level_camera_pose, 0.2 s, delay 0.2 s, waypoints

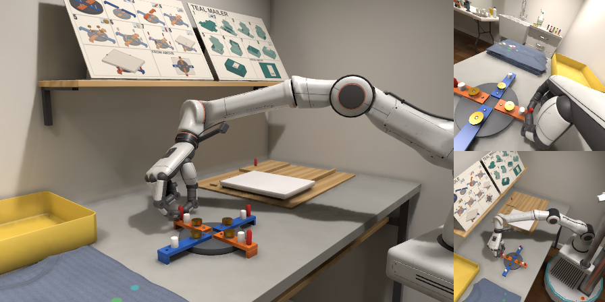R -116 327 884, 19 96 -19, -71 0 -70, 0, tips 25 52 154, 26 79 157, 9 64 89, -14 61 79, -31 59 72. Base. Camera 358, 0 18 98, 100 0 0
R471582471519596481429500430000t500500500i500500500m500500500r500500500l500500500 B500500500

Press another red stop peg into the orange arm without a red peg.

R471583471519596482429500429000t504524487i505476485m500499500r500500499l501499501 B500499500
